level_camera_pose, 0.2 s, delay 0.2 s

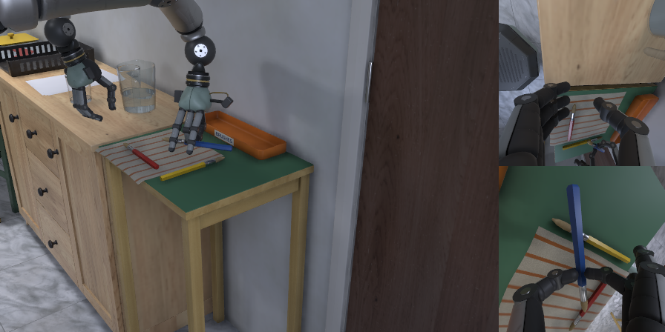R -143 540 1245, -10 96 -26, -25 -27 -93, 7, tips 0 -14 129, 23 83 143, 0 11 131, -23 83 143. L -405 503 1396, 34 94 6, 70 -30 64, 36, tips 0 27 145, 23 -26 146, 0 -26 146, -23 -26 147. Base. Camera 589, 0 44 90, 100 0 0
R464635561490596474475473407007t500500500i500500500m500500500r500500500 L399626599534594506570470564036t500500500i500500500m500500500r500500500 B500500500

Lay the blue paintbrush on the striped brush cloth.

R441636569478595478436469429000t500502499i500502498m500496498r500502498
